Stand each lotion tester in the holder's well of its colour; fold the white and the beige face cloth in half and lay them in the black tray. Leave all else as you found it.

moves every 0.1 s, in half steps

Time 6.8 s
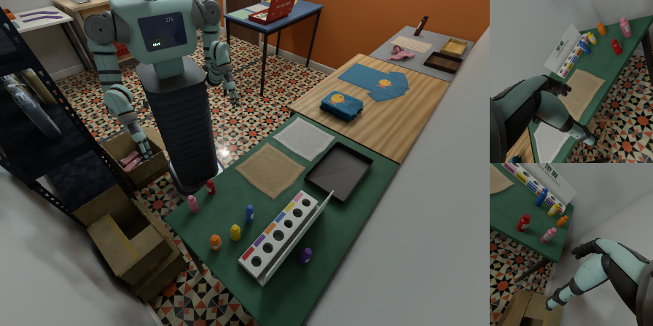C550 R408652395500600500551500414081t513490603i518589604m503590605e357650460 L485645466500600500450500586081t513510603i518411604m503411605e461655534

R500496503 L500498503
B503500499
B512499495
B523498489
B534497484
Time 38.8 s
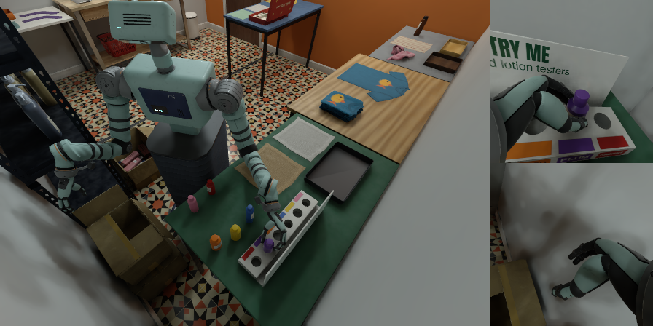C550 R342686357501600500478500402052t513508605i518573606m503571605e354688435 L525693318455555430414497552035t513485604i517438605m503438605e507690430

Rt500505500i500490500m500495500 Lt500508500i500492500m500492500
Rt500504500i500496500m500496500 Lt500506500
Rt500501500m500498500 Lt500503500
Rt500510499i500494499m500495499 Li501498500
Rt500502500i500498500m500499500 Lm501499500
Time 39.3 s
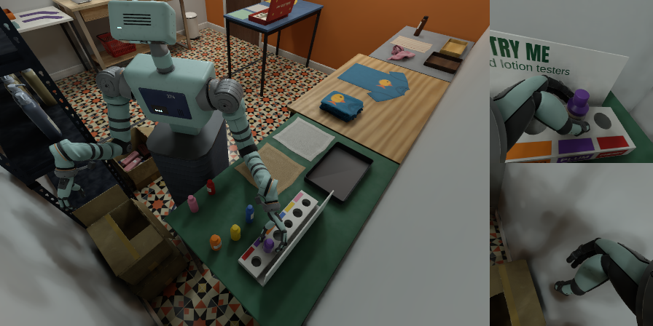C550 R342686357501600500478500402036t513515605i518564605m504563605e354688435 L525693318455555429414496552049t512492604i517430605m503430605e507690430

hold
Rt500497500
Rm500501500
L499490502
L499478502
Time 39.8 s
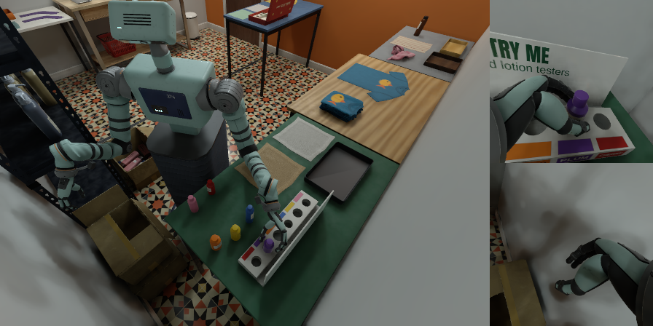C550 R342686357501600500478500402035t513515604i518563606m503563605e354688435 L525692318455555429414497552049t512492604i518430605m504430605e507690430

L499468502501504496500
L500462503504512491500
L502458501506518485500
L500458500507524480500
L497460500508526479500
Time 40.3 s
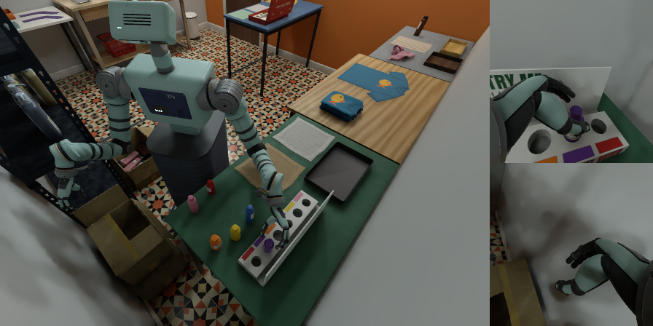C550 R342686357501600500478500402036t513515604i518563606m503564605e354688435 L524682318453564440423504564049t512492604i518430605m504430605e517687427

L496462502509526477500
R499496502 L490466503509526477500
R502496501e487498501 L487472505508526479500t500498500i500502500m500502500
R503492500e479496502 L483476507508526479500m500501500
R503490500e481496499 L478480506508528479500t501490500i500506500m500503500
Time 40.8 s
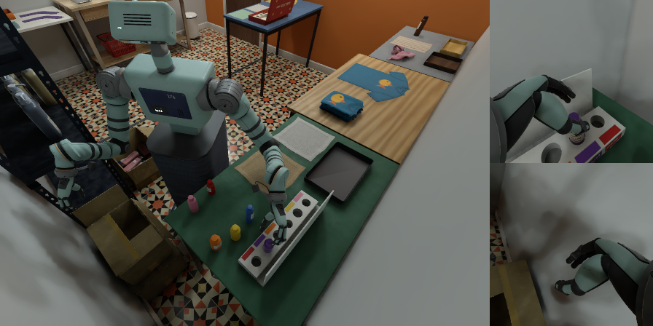C550 R342685356500600500478500402036t513515604i518563606m503564605e352688435 L521676319456579457444512582046t513490604i518432605m504431605e531678424

R506488499e485494494 L477482508508528479500t500496500i500503500m500504500
R508484499e487494491 L476484510508526479500t500492499i500506499
R510480497e488492486 L476486510508526479500t500501500i499500500
R511480495e489492485 L474490509509526477500i500499500
R515478493e486490482 L474490509509526477500
